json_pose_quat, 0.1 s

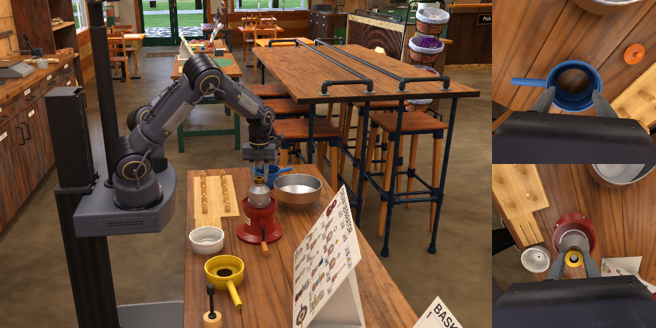R 469 -54 962, 0 0 -100, 98 -19 0, 34. L 560 367 844, 0 0 -100, -85 -52 0, 72. Base. Camera 272 -1530 1602, 9 93 -37, 99 -11 -2
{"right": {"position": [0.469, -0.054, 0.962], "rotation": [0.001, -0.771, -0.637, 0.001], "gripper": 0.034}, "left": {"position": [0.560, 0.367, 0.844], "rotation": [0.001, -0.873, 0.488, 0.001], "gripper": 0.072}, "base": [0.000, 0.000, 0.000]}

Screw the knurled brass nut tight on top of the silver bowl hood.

{"right": {"position": [0.469, -0.055, 0.962], "rotation": [0.001, -0.900, -0.436, 0.001], "gripper": 0.000}}
